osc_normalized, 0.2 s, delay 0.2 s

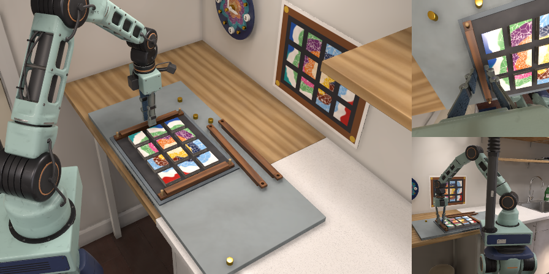R 292 437 62, -1 0 -100, 42 -91 0, 23. Base. Camera 305 -756 1000, 11 75 -65, 99 -14 0

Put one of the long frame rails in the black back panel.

[0.167, -0.120, 0.034, 0.002, -0.003, 0.262, 0.60, 0.000, 0.000, 0.000]
